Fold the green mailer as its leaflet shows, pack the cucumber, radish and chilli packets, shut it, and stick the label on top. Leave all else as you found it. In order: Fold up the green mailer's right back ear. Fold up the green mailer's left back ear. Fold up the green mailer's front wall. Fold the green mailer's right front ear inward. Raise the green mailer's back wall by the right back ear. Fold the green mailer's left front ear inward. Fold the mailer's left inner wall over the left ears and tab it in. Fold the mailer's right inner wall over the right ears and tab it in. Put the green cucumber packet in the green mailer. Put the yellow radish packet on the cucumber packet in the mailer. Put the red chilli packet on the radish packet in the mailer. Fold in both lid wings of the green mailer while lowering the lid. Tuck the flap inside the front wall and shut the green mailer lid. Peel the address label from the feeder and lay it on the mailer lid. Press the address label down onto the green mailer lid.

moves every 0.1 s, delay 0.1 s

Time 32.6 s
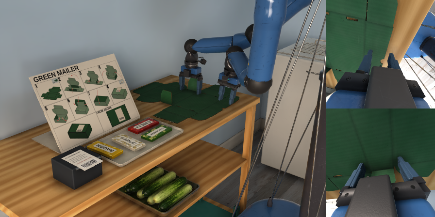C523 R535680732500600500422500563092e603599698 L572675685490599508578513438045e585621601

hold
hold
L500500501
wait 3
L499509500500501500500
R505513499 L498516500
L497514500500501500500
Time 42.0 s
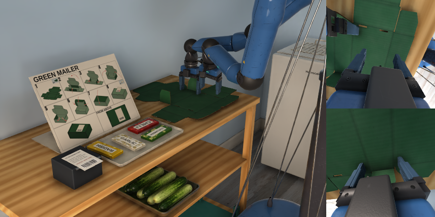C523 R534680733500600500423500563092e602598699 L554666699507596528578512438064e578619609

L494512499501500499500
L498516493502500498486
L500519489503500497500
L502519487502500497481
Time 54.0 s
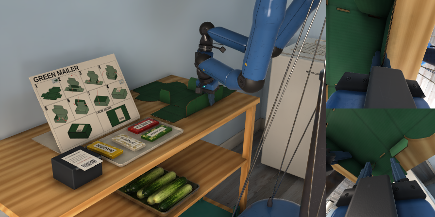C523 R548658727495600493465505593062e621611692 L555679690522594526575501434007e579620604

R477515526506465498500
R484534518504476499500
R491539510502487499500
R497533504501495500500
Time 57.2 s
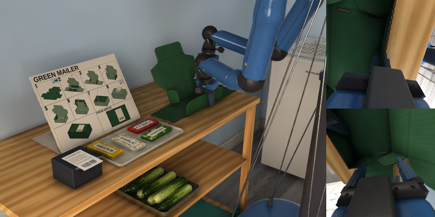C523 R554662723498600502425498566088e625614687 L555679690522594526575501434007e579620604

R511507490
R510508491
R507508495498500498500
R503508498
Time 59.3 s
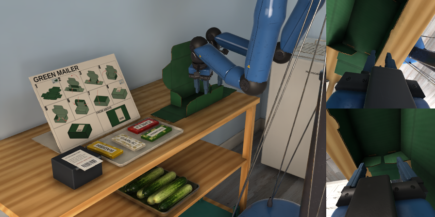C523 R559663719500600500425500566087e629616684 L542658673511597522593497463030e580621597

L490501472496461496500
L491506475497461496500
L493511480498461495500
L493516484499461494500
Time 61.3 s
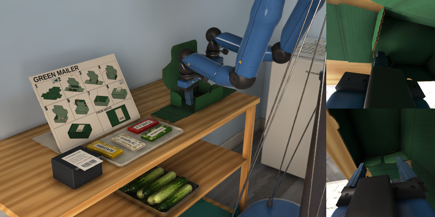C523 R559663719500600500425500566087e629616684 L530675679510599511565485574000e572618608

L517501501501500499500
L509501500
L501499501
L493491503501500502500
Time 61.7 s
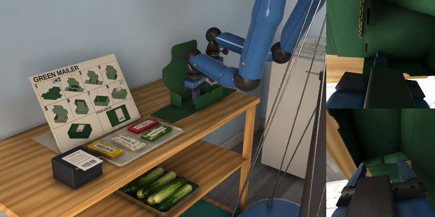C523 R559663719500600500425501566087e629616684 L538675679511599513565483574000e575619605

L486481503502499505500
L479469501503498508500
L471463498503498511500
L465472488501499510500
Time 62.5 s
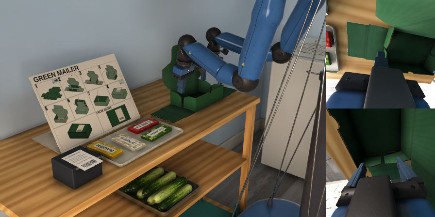C523 R559663719500600500425501566087e629616684 L514658669490598515566495575000e572619603

L465521467493500498500
L468527469492500496500
L472530471493500494500
L478526476494500494500
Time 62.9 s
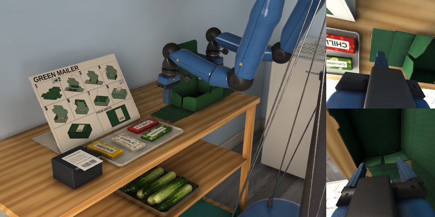C523 R559663719500600500425501566087e629616684 L501666656493600507566500575000e567618604

L484519483495500495500
L492510492
R501511500 L497503499
hold
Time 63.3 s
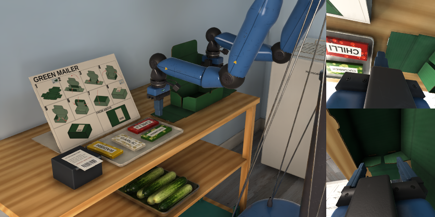C523 R559663719501600500425501566087e630616684 L494675647500600500566500575000e561616605

hold
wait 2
L500501500
hold
hold
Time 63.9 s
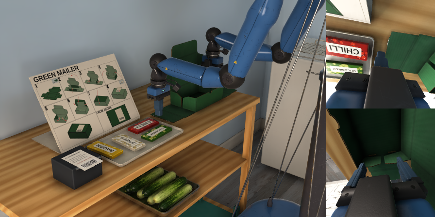C523 R559663719500600500425501566087e629616684 L494675647500600500566500575000e561617605

hold
L499510501
L499518501
L500516501
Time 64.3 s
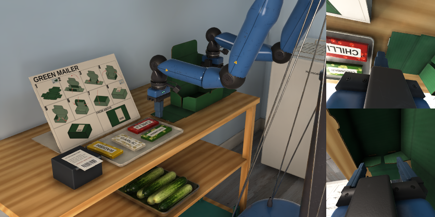C523 R559663719500600500425501566087e629616684 L494679647500600500566500575000e561617605

L501510502
L503505505
L504502508
L504502507501500501500
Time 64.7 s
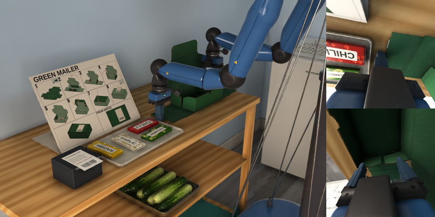C523 R559663719501600500425501566087e629616684 L495681648500600500566500575000e561617605

L503501505502500502500
L502498504504500504500
L502495504507500506500
L502492505512500507500
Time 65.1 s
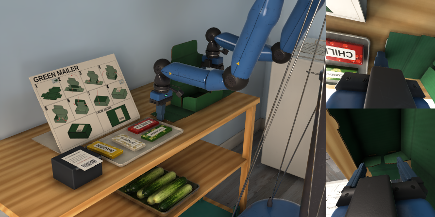C523 R559663719501600500425501566087e629616684 L495680649494600504566501575000e564618604

L503490505517500505500
L503489506523499501500
L503489506527497498500
L503488506527497493500
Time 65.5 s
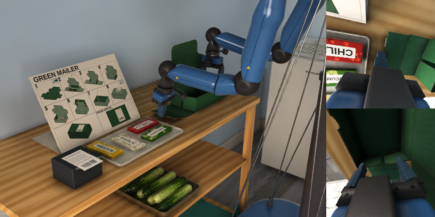C523 R559663719501600500425501566087e629616684 L496675649489594531565484574000e573620597

L504487508526497490500
L505486511524497489500
L506484514520498490510
L507482518512498494508
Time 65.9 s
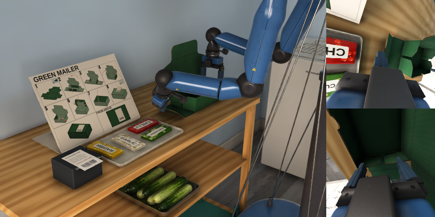C523 R559663719501600500425501566087e629616684 L498669652498578563557449565000e575621593

L507483519506498499500
L504489513
hold
L500501502500499500500
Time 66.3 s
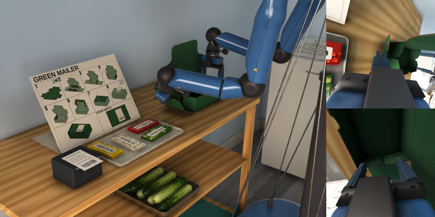C523 R559663719501600500425501566087e629616684 L501663658499572569554443561005e577621593

hold
hold
hold
L502493514501499501510
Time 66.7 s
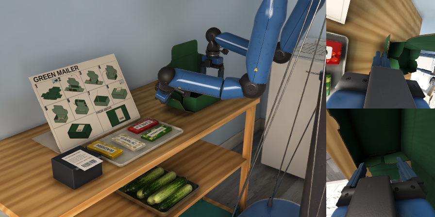C523 R559663719501600500425501566087e629616684 L501663658498572569554443562005e577621592

L507485525502498503521
L515487524500498505500
L520493520498498506533
L518498520496498507500
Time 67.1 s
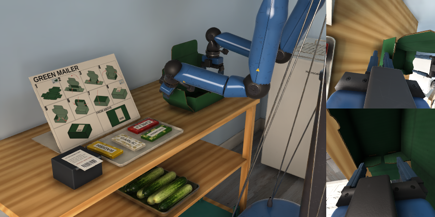C523 R559663719501600500425501566087e629616684 L507658666491572569556446563032e583621591

L511498520495499507516
L507499519494500507500
L506499518493500506508
L506496516491500507500
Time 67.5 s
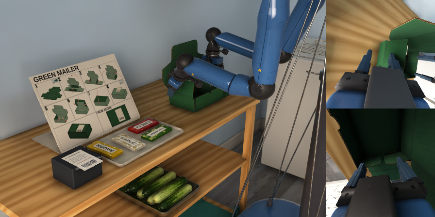C523 R559663719501600500425501566087e629616684 L512657674482576562560459568056e585621590

L506493514489500510504
L507496513488500510500
L508501514488500510500
R500511499 L509506516489500510500
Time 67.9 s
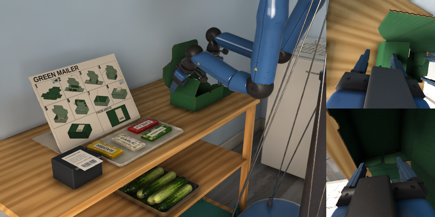C523 R559663719501600500425501566087e629616684 L515655679472582550565478573059e584621592

L509510517489500510500
L507514514491500507500
L505518512494500505500
L502523508
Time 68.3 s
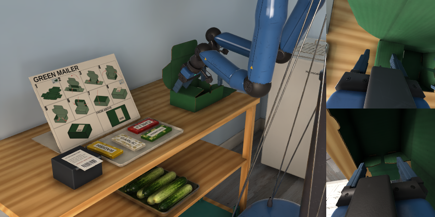C523 R559663719501600500425501566087e629616684 L518659684460584538566498575060e583621595

L500526505499500500500
L497526502
L496524501500500500497
L494521498499500500497
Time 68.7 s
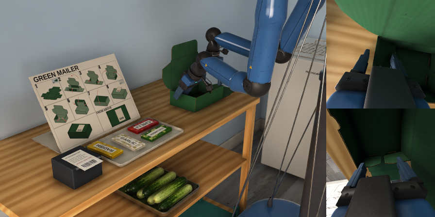C523 R559663719501600500425501566087e629616684 L518669686459584537566500575060e582621596

L494517495499500500466
L494510495499500500500
L494504495498500501460
L495501497497500502460
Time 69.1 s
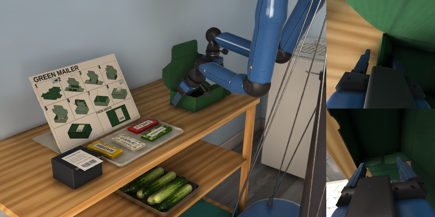C523 R559663719501600500425501566087e629616684 L516674684459584536566501575058e582621595

L496499498496500503460
L498499500496500503500
L499499501497500503500
L497499500496500503460
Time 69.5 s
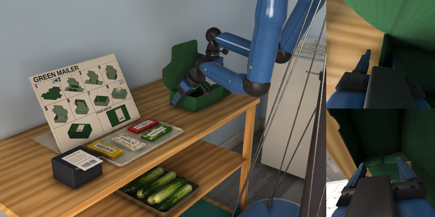C523 R559663719500600499425501566087e629616684 L516674683455584532566507575048e582621596

L494500497495499504468
L494505496
L496511498
L497514499
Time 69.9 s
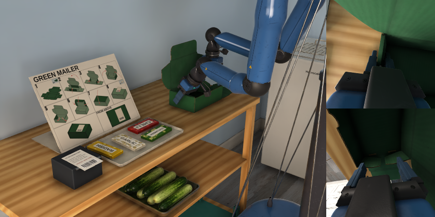C523 R559663719500600499425501566088e629616684 L515674683453583530566510575022e582621596

L499519501
L499523500
L499524500
hold
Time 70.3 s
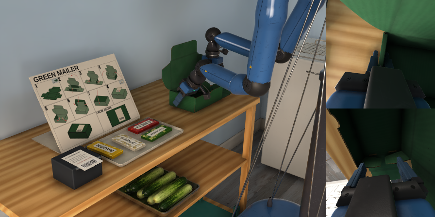C523 R559663718501600499425501566088e629616685 L515676683453583531566510575017e582621596

L499519500
hold
hold
R502500503503503503460 L499516501
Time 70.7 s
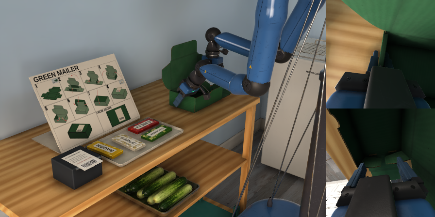C523 R559663718501600499425501566088e629616685 L515677682454583530566510575016e582621597

R504489506506509507460 L499514501
R509484518505524510460 L499512501
R517487530503538510500 L499510501
R523496535499543507460
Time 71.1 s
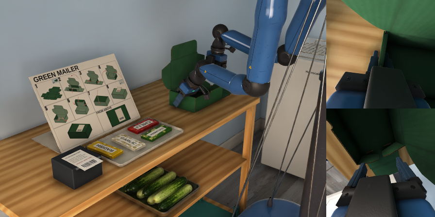C523 R563658723491599507445489583077e635618682 L515677682454583530566510575016e582621597

R525504536496545505460
R525513536495545502460 L499509501497500503500
R526520534494545499460
R525528533493544497460
